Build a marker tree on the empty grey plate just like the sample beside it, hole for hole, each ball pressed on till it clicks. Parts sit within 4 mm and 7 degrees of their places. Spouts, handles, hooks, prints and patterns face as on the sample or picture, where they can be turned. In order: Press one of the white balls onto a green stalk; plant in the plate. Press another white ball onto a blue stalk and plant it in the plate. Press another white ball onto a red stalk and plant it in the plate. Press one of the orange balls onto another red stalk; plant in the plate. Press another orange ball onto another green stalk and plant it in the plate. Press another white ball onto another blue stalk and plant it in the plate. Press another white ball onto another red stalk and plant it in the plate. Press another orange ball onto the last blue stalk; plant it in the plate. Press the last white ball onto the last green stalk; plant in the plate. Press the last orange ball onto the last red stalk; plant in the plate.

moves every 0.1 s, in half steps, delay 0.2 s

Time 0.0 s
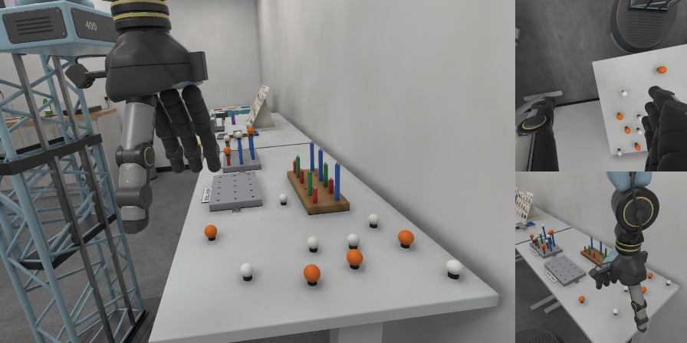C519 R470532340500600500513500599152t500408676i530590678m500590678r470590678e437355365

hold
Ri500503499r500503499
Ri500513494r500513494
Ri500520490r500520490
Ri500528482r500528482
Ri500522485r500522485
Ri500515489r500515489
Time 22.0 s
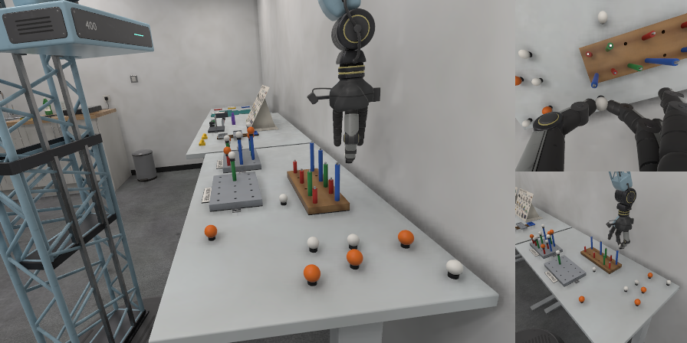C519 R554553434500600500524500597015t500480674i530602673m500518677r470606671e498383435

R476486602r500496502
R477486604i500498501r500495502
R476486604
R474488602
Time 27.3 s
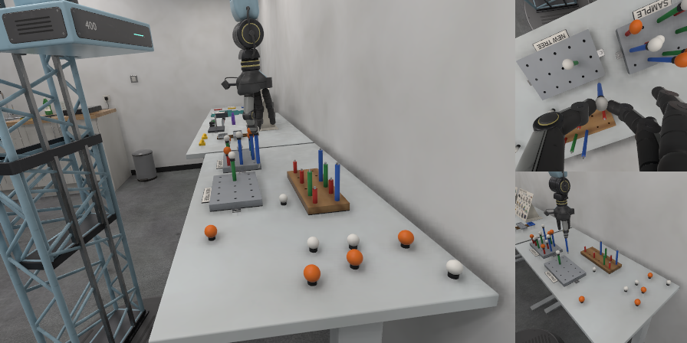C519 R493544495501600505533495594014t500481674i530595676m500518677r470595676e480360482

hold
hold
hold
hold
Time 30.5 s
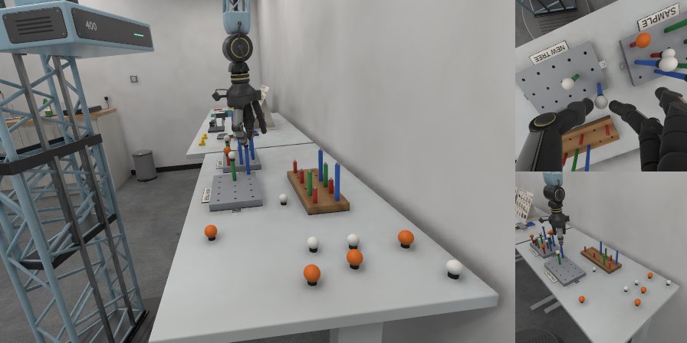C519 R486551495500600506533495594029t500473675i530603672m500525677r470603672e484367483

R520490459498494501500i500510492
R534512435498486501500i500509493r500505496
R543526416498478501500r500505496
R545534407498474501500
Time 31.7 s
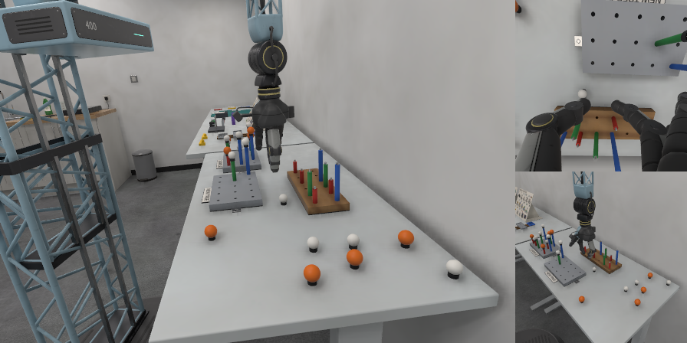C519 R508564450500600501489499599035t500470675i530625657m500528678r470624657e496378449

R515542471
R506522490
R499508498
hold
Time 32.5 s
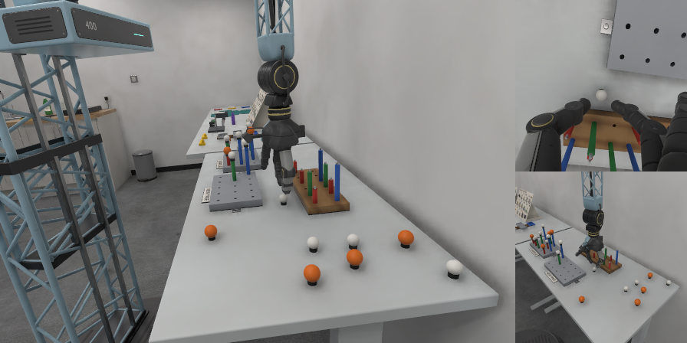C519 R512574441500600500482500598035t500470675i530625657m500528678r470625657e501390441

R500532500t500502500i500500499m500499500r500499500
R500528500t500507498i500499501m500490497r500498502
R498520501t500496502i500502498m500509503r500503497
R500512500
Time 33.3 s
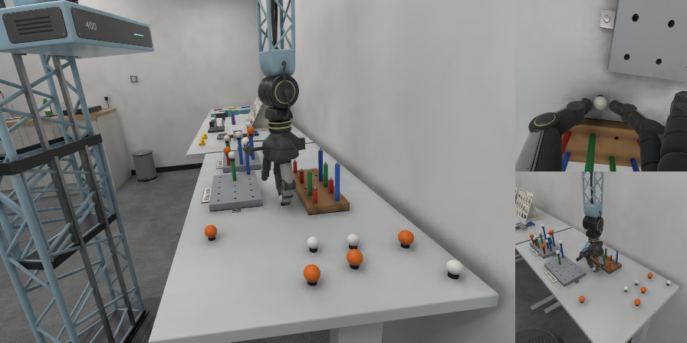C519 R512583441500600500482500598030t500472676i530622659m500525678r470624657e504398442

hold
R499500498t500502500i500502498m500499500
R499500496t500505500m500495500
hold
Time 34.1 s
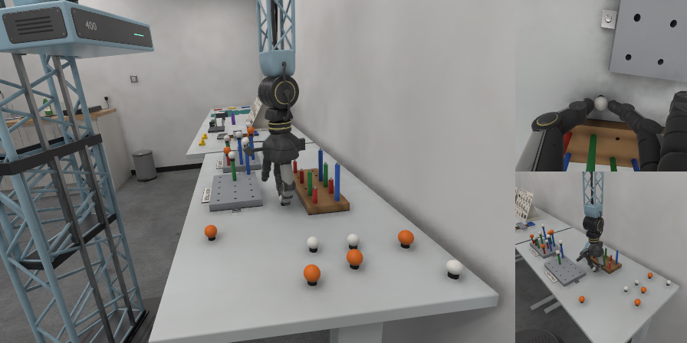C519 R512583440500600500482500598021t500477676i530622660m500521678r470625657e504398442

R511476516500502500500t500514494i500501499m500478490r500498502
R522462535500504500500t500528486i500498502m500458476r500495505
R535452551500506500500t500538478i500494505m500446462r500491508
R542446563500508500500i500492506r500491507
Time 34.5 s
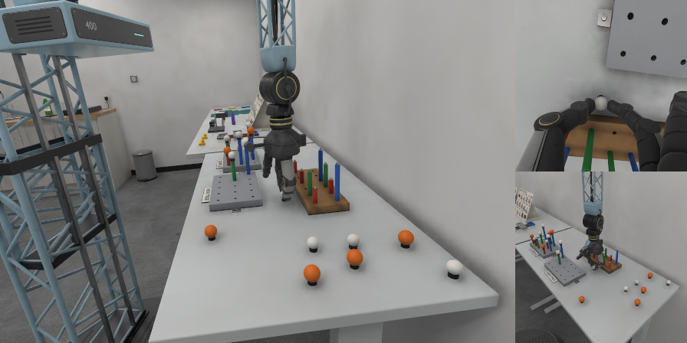C519 R514580443500600500483500599016t500479676i530621660m500519677r470624658e503396443

R543444567500510500500i500491507m500447463r500492506e483456544
R543448565501510502500i500493505r500492506e483460544
R540456562501508502500i500493505r500492505
R532472549i500496502r500492505
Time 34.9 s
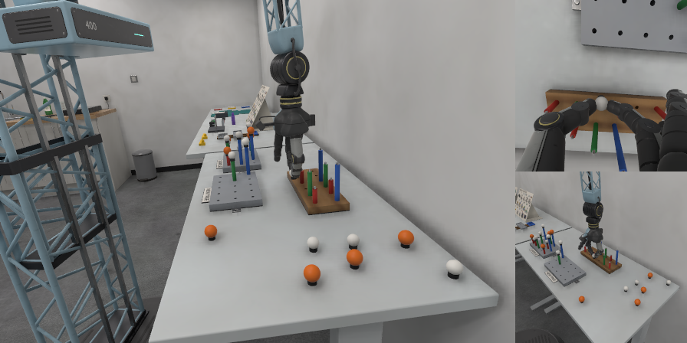C519 R523568456500600500489500599014t500481674i530613667m500518677r470614666e500387451

R520490534500502500500i500497502
R511498516i500498501r500493504
Ri500495503r500494503
R499500498i500497502r500494503
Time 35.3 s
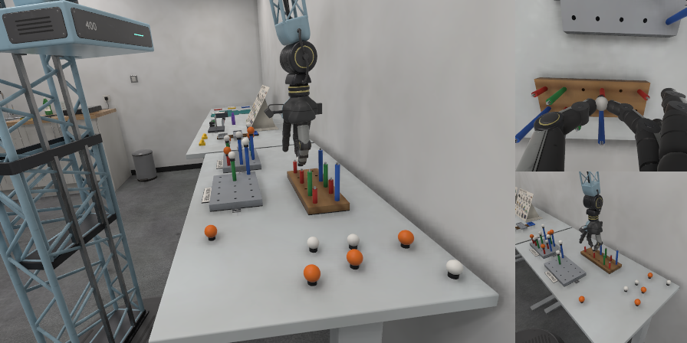C519 R529563465500600500492500600014t500481674i530607670m500518677r470606671e498383458

Ri500497502r500496502
R500502500502500499500i500498501r500496502
R500506500506500498500i500499500r500496502
R501510498510500499500
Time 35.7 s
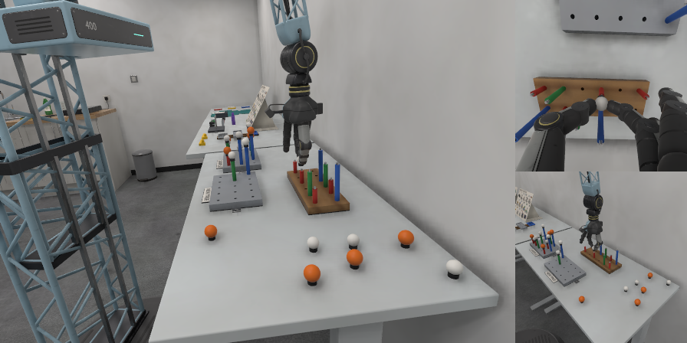C519 R529563465500600500492500600014t500481674i530604673m500518677r470599675e498383458

R501512496i500499500
R501512498504500499500i500496502r500498500
R501512502
R500512500i500496502
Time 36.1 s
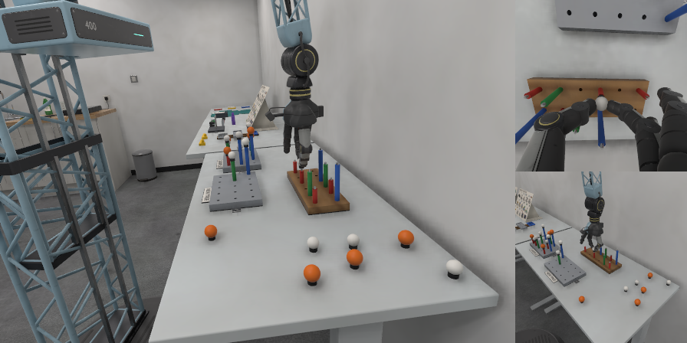C519 R529566465500600505492495600014t500481674i530602673m500518677r470596676e499385451

R499508498
hold
Ri500498501
hold
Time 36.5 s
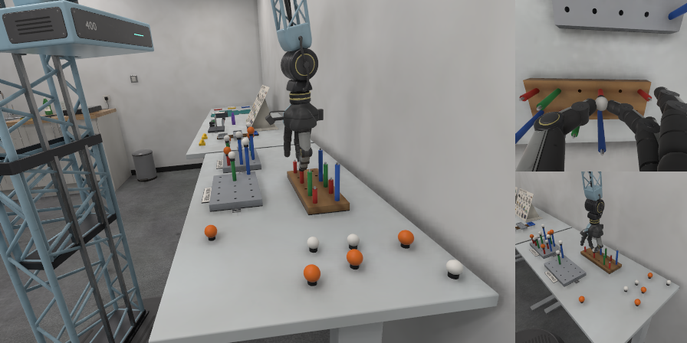C519 R529568465501600505492495600014t500481674i530598675m500518677r470594676e500387451

hold
R500504500
R500510500
R500514500
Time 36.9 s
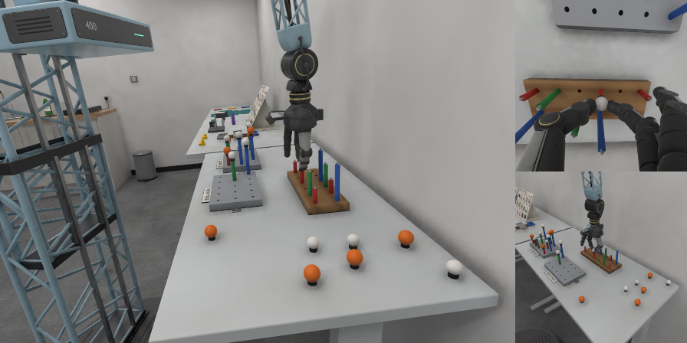C519 R529568465501600505492495600014t500481674i530597676m500518677r470594676e500387451

R500518500
R500524500
R500526500
R498526501
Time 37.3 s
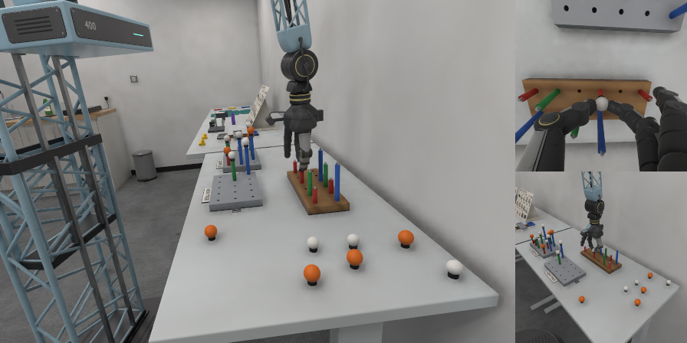C519 R529568465501600505492495600014t500482674i530597676m500519677r470594676e500388451

hold
hold
R498504501
R498480501
R492450502
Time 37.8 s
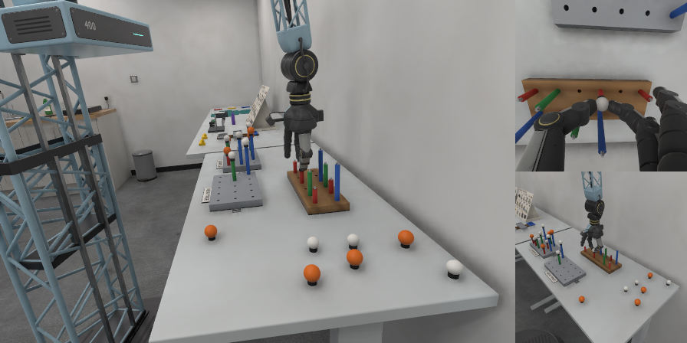C519 R529568465501600505492495600014t500482673i530597676m500519676r470594676e501388450

R478424504
R451424509
R428432516
R415440521
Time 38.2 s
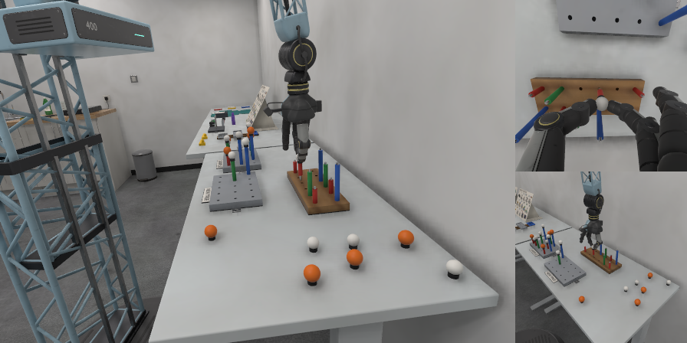C519 R527559465501600505492495600014t500482674i530597676m500519677r470594676e497379450

R408446521
R404452520
R404454520
R402456522
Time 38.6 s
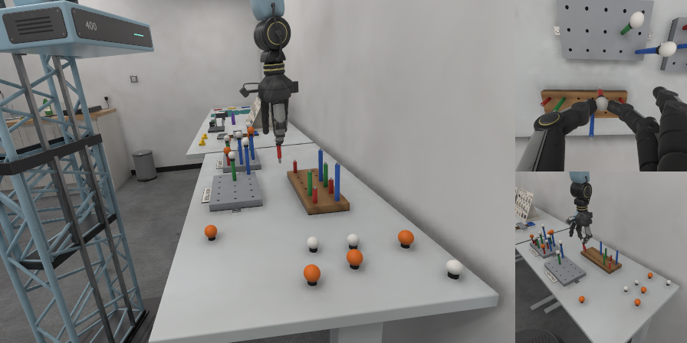C519 R510546470501600505492495600014t500482674i530597676m500519677r470594676e488364455

R400458521
R400464521
R402476522
R408498521
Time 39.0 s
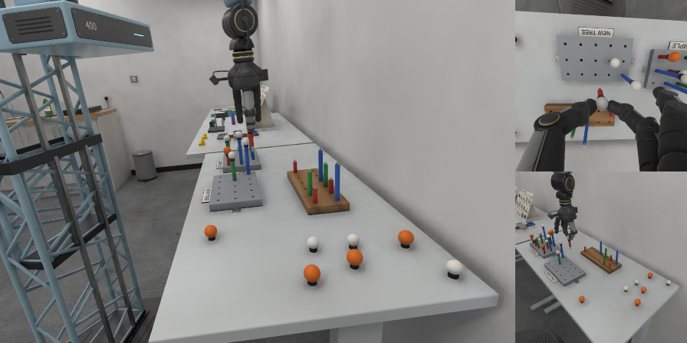C519 R489537474501600505493495600014t500482674i530597676m500519677r470594676e478352463

R416524519
R433556514e539562552
R453580511e558590546
R472592505e566606538
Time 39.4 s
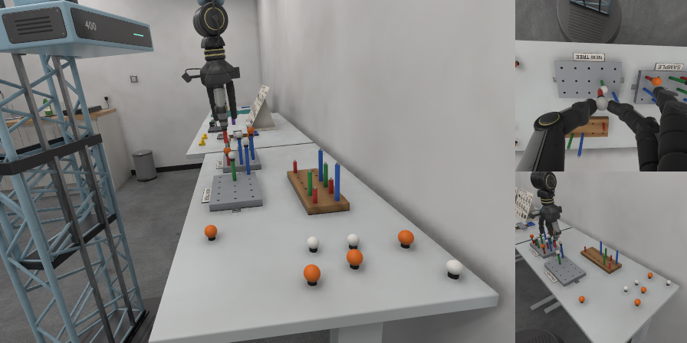C519 R469536478501600505493495600014t500482674i530597676m500519677r470594676e474351474

R486592504
R494576502
R498556501
R499530498
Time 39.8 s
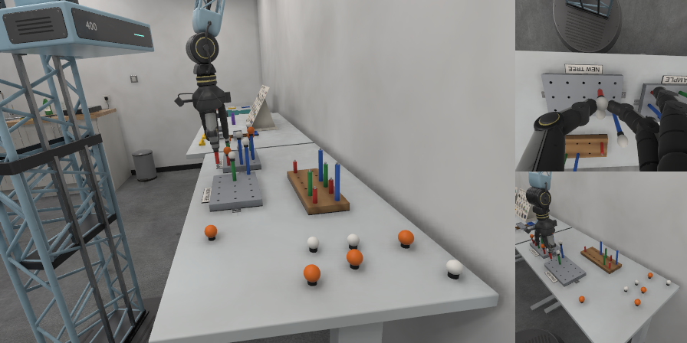C519 R462554480501600505493495600014t500482674i530597676m500519677r470594676e487372483

R499510498
hold
hold
hold
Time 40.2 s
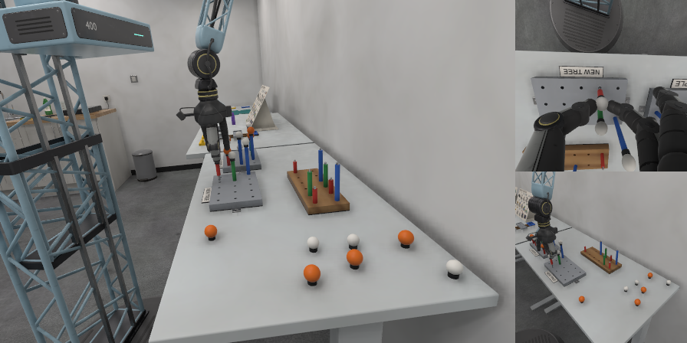C519 R462562480501600505492495600014t500482674i530597676m500519677r470594676e491381485

R500502500
R500506500502500501500
R501508498
R501510498
R500510500
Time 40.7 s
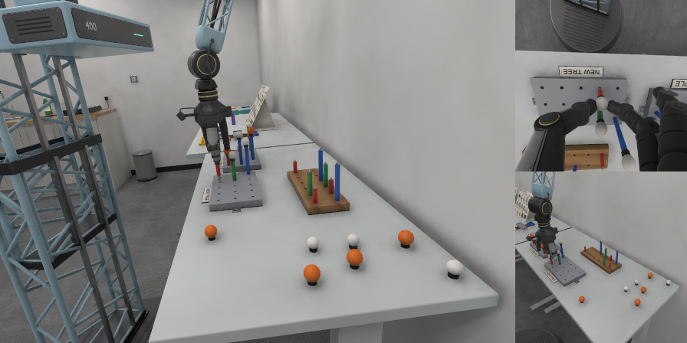C519 R462562480500600506492494600014t500482674i530597676m500519677r470594676e492382484

R501510502
R500508500
R499510498
R500512500
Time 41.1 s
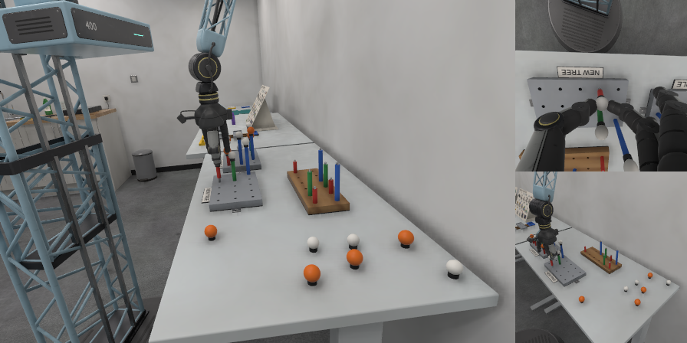C519 R462564480500600506492494600014t500482674i530597676m500519677r470594676e493384483

R500512500
R500512500
R499514498
R500514500
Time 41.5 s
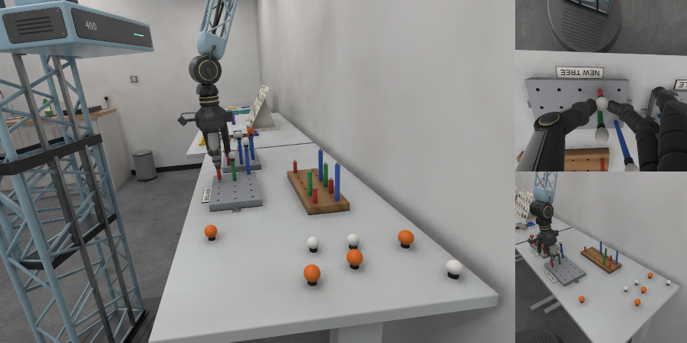C519 R462566480500600506492494600014t500482674i530597676m500519677r470594676e494386483

R500514500
R500514500
hold
hold
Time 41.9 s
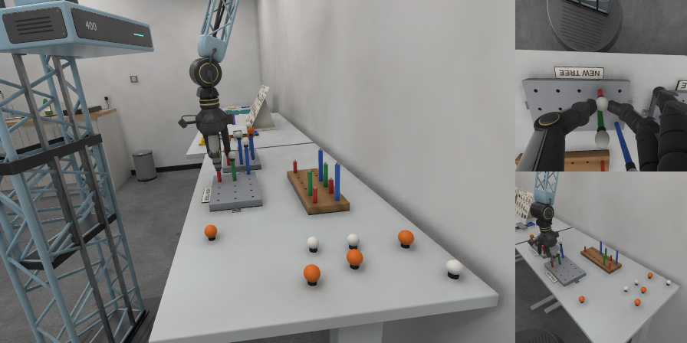C519 R462568480500600506492494600014t500482674i530597676m500519677r470594676e495388484

R500504500t500521491m500467484
R500502500t500502499m500496499
R499500498t500499500m500500501
Rm500499500
Rt500500499m500499500
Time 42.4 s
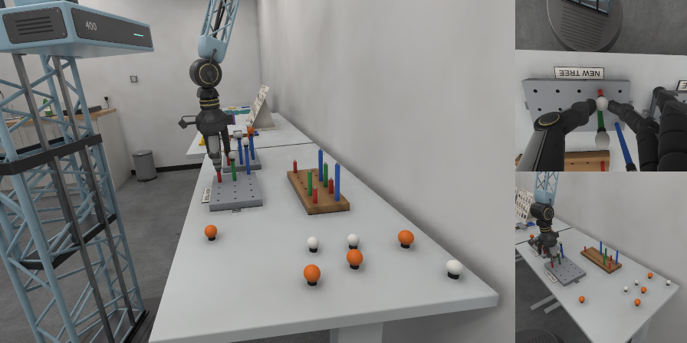C519 R462568480500600506492494600016t500481674i530597676m500520677r470594676e495388484

Rt500499500m500500499
R500496500t500496500i500502499m500503499r500502499
R500486500t500489501i500515492m500509499r500514493
R498468501t500487501i500517490m500510500r500517491
R501452498t500491502i500516490m500507501r500521488
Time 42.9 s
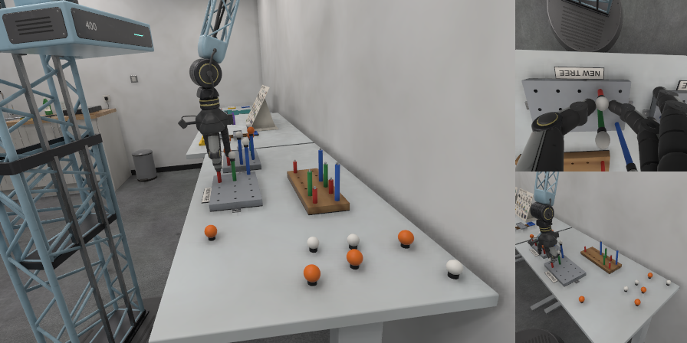C519 R462568480500600506492494600021t500479674i530597676m500522677r470594676e495388484

R515436486t500496501m500502501r500515490
R529432471i500514488r500513490
R551444451i500512490r500508493
R569462435498500501500i500511491
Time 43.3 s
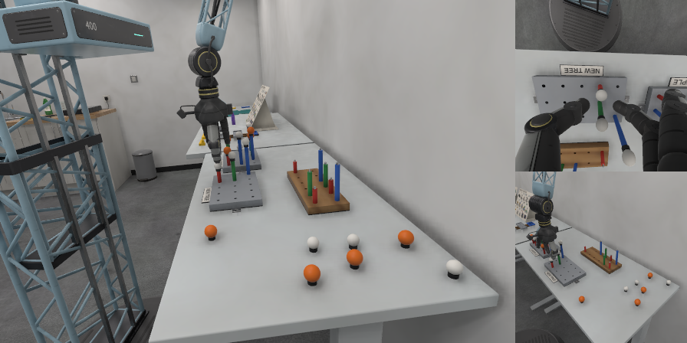C519 R463558479500600506492494600040t500468676i530612667m500531678r470616664e491377481

R583480425498500499500i500507494
R585494423
R584504421r500501499
R584508421499500498500
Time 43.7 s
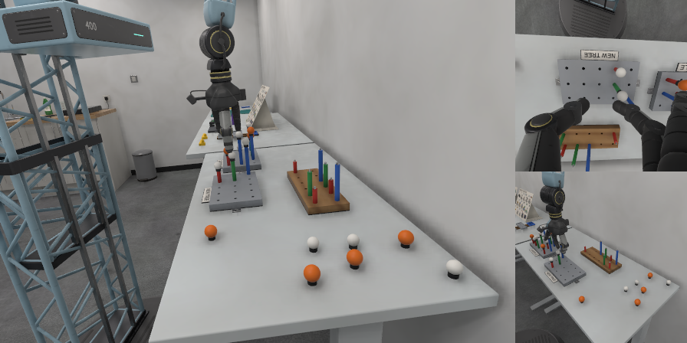C519 R477549466501600505492495600040t500468676i530623658m500530678r470624658e488365464

R583508424
R583508424497502497500
R583510424
R583510424
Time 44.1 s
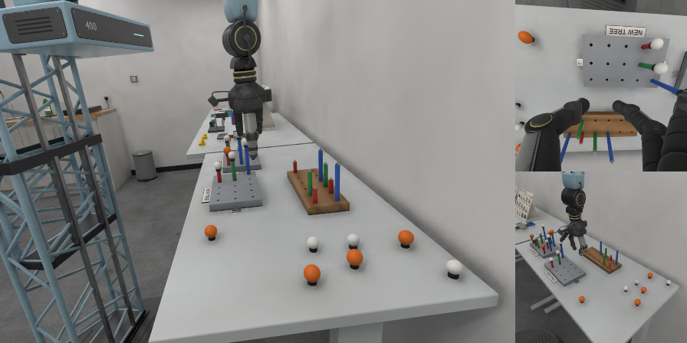C519 R495551450501600505492495600039t500468676i530624657m500530678r470625657e489366443

R584508421499500498500
R584508421499500496500
R583508424e499526436
R583510425499500496500e501530442
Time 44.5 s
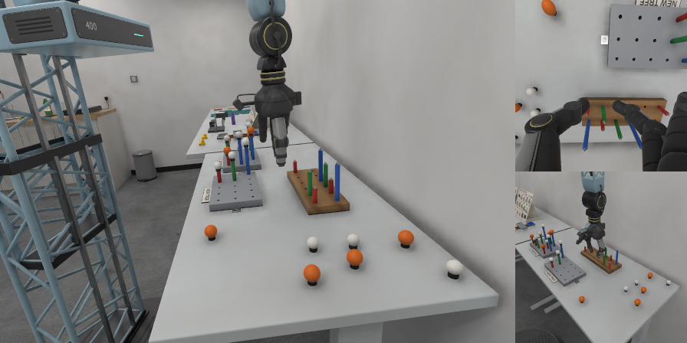C519 R513552433502600504493496600039t500468676i530624657m500530678r470625657e489370426

R585508423e500534440
R582510422497500497500e500538438
R583508424e499540442
R583510424e500544446
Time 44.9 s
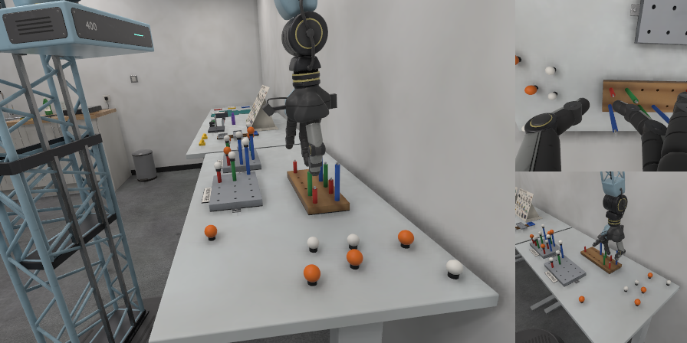C519 R530554417504600503492497600039t500468676i530624657m500530678r470625657e489376411

R583510424499500496500
R583514424
R581522424
R578532427497500497500
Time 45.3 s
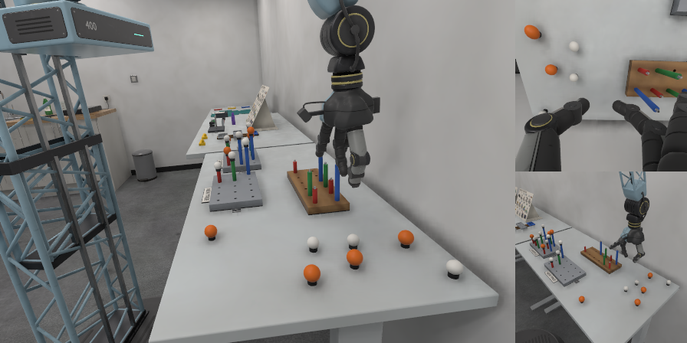C519 R548556400505600502492498600039t500468676i530624657m500530678r470625657e489386399

R568548438
R555560450
R533560470
R517550487
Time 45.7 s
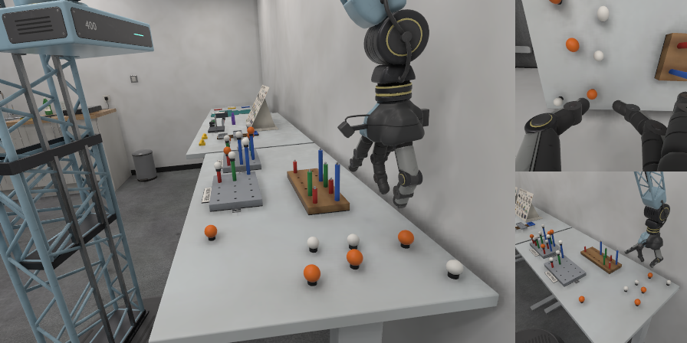C519 R565563385506600501492499600039t500468676i530624657m500530678r470625657e491402391

R506528498499500496500
R501510502
hold
hold
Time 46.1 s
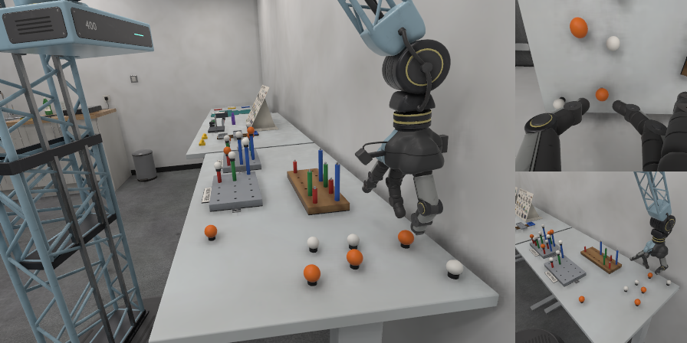C519 R569573380506600501492499600039t500468676i530624657m500530678r470625657e493414389

R502510501t500501500m500499500
R503520503t500503500m500495499r500499501
R501530502t500511497i500497502m500482495r500495504
R500530500t500501500i500500499m500498500r500500501
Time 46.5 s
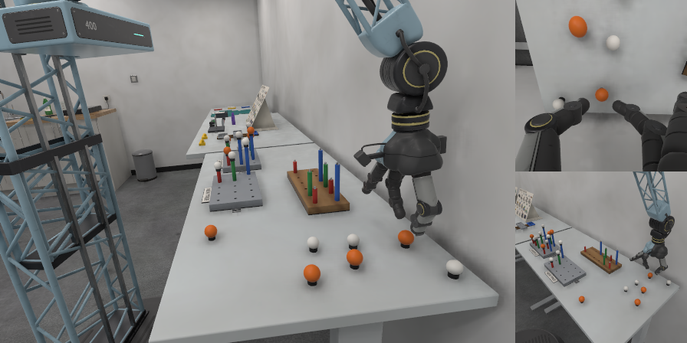C519 R569574380507600501492500600039t500468676i530624657m500530678r470625657e493415389

R498528501i500501499m500503501r500501499
R500520500
R500512500
R500508500
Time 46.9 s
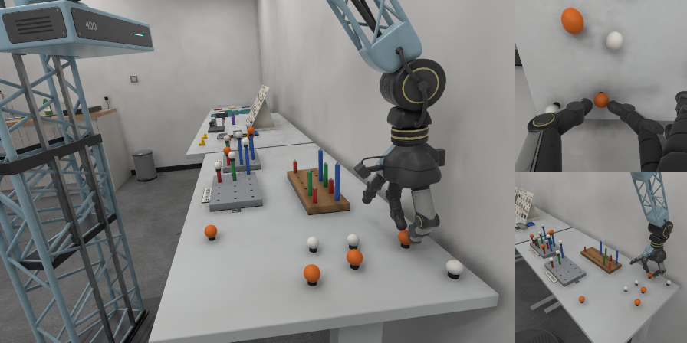C519 R569581381507600501492500600028t500472675i530623658m500524677r470623658e494420389

hold
hold
hold
R500500500t500501500m500499500
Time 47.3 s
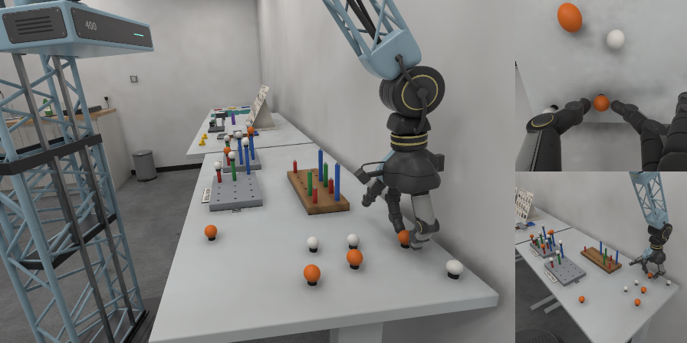C519 R570583381507600501492500600035t500470675i530625657m500528678r470624657e494422389

R500502500t500504500m500496500
hold
Rt500504500m500496500
Rt500504500m500496500
R499496502500502500500t500504500m500496500
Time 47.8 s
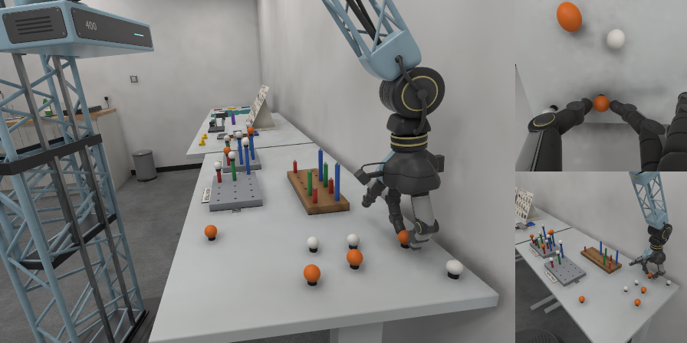C519 R570583381507600501492500600029t500473675i530625657m500525678r470625657e494423389

R496482509500504500500t500499500m500501500
R493464519500508500500t500513495i500497503m500479491r500497503
R482450540500518500500t500527487i500493506m500458477r500494505
R476442563500528500500t500538480i500493506m500446464r500493506
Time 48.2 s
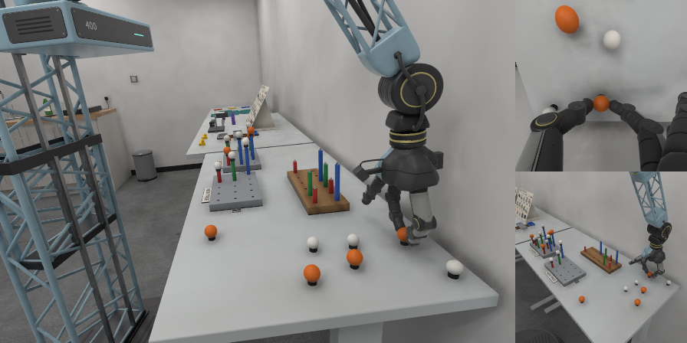C519 R569581382507600501494500600026t500474676i530625657m500524678r470624657e494421390

R471440576501532502500i500492506m500448466r500492506
R470444579499534502500i500492506m500448466r500492506
R469448577501536502500i500492506r500492506
R471450576501536502500i500492505r500492505
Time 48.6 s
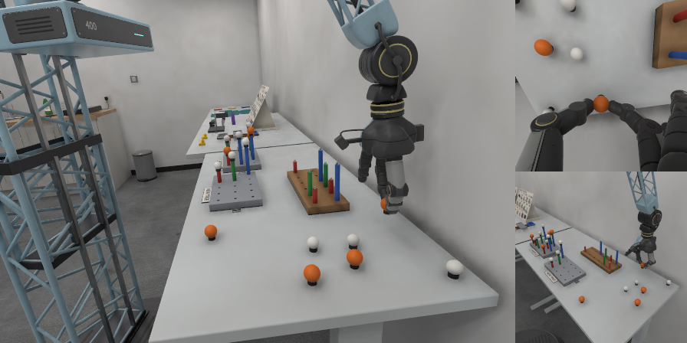C519 R564568395508600499515500599020t500477674i530616664m500520676r470617663e496404400

R472452574501534502500i500492505r500492505
R472452574501534502500i500492505r500492505
R471454574501534502500i500492505r500492505
R471456574501534502500i500493504r500492505
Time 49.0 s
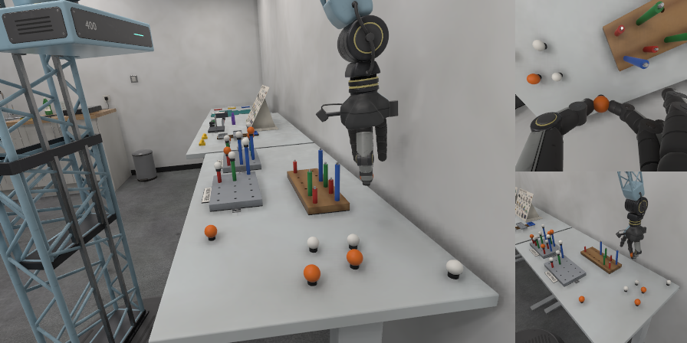C519 R558558411507600497540499592020t500477674i530607670m500520676r470607670e497389416

R469462577501536502500i500496502r500492504
R470470581501534502500
R469492577499532502500i500498501
R473516569499528502500i500498501r500497501
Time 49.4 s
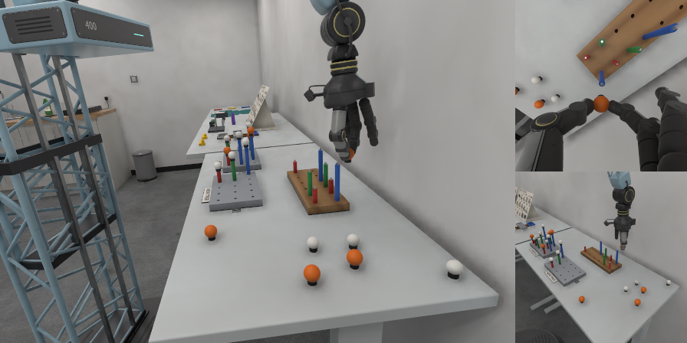C519 R552549427506600496563499578020t500477674i530600675m500520676r470598675e495378433

R481544553500526500500
R488562532500524500500
R492564517501518502500
R498548507500512500500
